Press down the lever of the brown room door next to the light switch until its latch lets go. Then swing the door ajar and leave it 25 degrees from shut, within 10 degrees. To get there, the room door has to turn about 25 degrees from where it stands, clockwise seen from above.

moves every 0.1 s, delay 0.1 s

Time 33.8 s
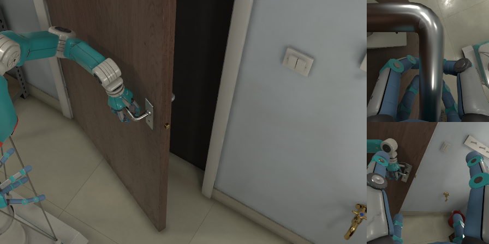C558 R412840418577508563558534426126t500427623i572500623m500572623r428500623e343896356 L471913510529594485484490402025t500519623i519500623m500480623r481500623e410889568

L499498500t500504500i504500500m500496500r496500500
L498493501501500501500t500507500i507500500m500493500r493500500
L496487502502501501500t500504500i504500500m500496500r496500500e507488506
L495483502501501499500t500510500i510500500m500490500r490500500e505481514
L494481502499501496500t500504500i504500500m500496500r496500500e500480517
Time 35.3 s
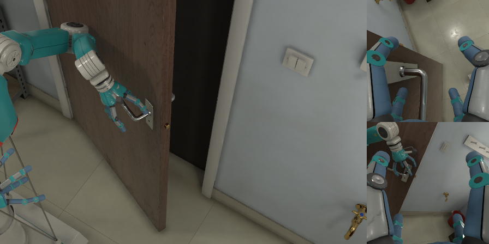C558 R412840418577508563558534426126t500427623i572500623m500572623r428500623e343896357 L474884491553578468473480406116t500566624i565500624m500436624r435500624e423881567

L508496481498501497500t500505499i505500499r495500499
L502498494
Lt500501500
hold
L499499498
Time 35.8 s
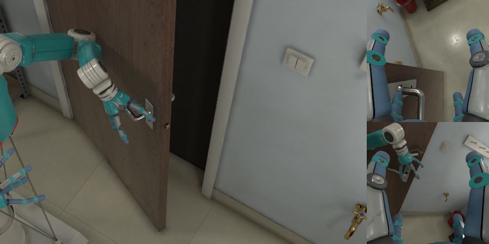C558 R412840418577508563558534426126t500427623i572500623m500572623r428500623e343896357 L477883484556576466471479407126t500573623i573500623m500427623r427500623e429881560

L498500484
L496502469
L495503458
L494503454e524497465
L494503460e523489473
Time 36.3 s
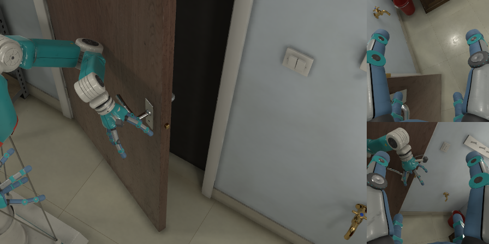C558 R412840417577508563558534426126t500427623i572500623m500572623r428500623e343896357 L475884467556576466471479407126t500572623i573500623m500427623r427500623e438882547

L495502471e518488482
L497500486e509493491
L499499496
hold
L499499501
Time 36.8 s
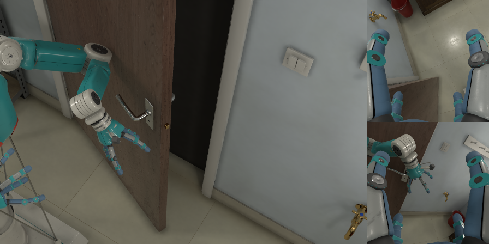C558 R412840418577508563558534426126t500427623i572500623m500572623r428500623e343896357 L474885459556576466471479407126t500572623i573500623m500427623r427500623e443878541

hold
hold
hold
hold
hold
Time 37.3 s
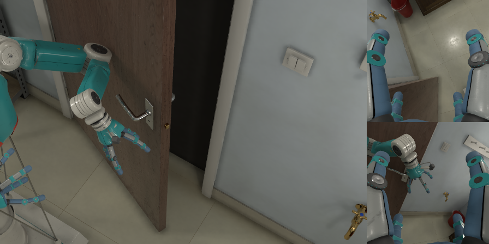C558 R412840418577508563558534426126t500427623i572500623m500572623r428500623e343896357 L474885459556576466471479407126t500572623i573500623m500427623r427500623e443879542

hold
hold
hold
hold
hold
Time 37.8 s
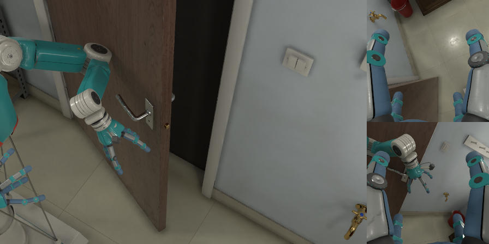C558 R412840418577508563558534426126t500427623i572500623m500572623r428500623e343896357 L474885459556576466471479407126t500572623i573500623m500427623r427500623e443879542

hold
hold
hold
hold
hold
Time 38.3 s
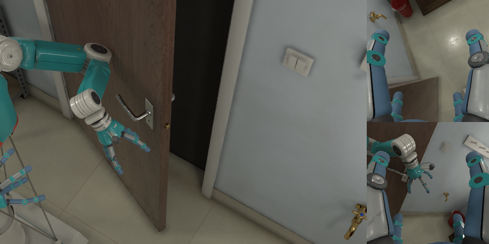C558 R412840418577508563558534426126t500427623i572500623m500572623r428500623e343896357 L474885459556576466471479407126t500572623i573500623m500427623r427500623e443879542

done
